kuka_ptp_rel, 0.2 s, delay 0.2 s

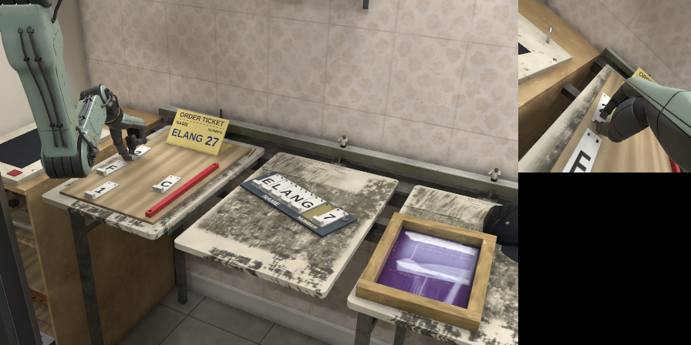R joints -85 8 89 -20 -63 33, 162 558 31, 4 4 -100, 57 82 5, 0, tips 20 43 148, 21 70 150, 8 52 86, -13 48 76. Torso joints 726. Base. Camera 294 -1087 800, 15 87 -46, 99 -16 1

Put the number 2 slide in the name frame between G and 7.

PTP_REL {A1 0.02, A2 -0.01, A3 1.60, A4 0.28, A5 -1.48, A6 -0.62}
SET_middle({middle_x 0.0, middle_y 0.4, middle_z -2.5})
SET_ring({ring_x 0.0, ring_y 1.0, ring_z -2.6})
